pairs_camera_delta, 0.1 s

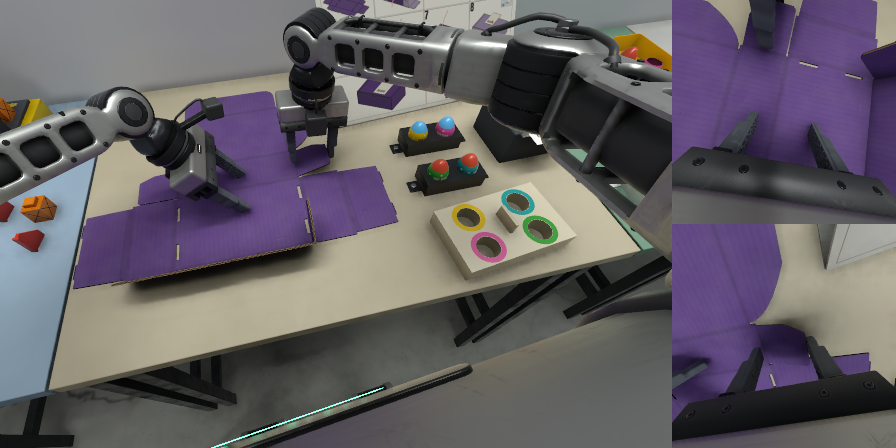R -45 -135 621, -6 55 83, 97 -16 18, 60. L -172 -63 587, 50 36 79, 24 82 -53, 70. Base. Head -17 57. Camera 477, 0 -54 -84

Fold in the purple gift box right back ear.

R: position x=-19 y=-10 z=-22 rotation rx=-0.1 ry=-0.5 rz=+0.0 grip=-1 | L: position x=+1 y=+7 z=+8 rotation rx=-0.1 ry=-0.3 rz=+0.4 grip=+1 | base forward=+0 left=+0 turn_left=+0.0
